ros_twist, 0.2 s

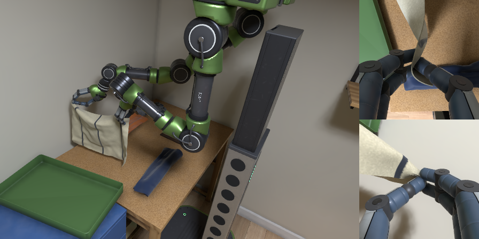R 712 235 314, 59 68 -44, 29 33 90, 0, tips 0 0 143, 12 9 146, -12 10 147. L 424 208 317, 26 1 -96, -12 -99 -4, 0, tips 0 1 144, 12 -8 145, -12 -6 148. Base. Camera -210 935 939, 37 -77 -52, -86 -50 13

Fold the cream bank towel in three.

right_twist: {linear: {x: -0.005, y: 0.110, z: -0.004}, angular: {x: 0.00, y: 0.00, z: 0.04}}
right_gripper: {position: 0.000}
right_thumb: {thumb_x: 0.000, thumb_y: 0.000, thumb_z: 0.000}
right_index: {index_x: 0.000, index_y: 0.000, index_z: 0.000}
right_middle: {middle_x: 0.000, middle_y: 0.000, middle_z: 0.000}
left_twist: {linear: {x: -0.003, y: 0.115, z: -0.004}, angular: {x: 0.28, y: -0.04, z: 0.18}}
left_gripper: {position: 0.000}
left_thumb: {thumb_x: 0.000, thumb_y: 0.000, thumb_z: 0.000}
left_index: {index_x: 0.000, index_y: 0.000, index_z: 0.000}
left_middle: {middle_x: 0.000, middle_y: 0.000, middle_z: 0.000}
cmd_vel: {linear: {x: 0.000, y: 0.000}, angular: {z: 0.00}}
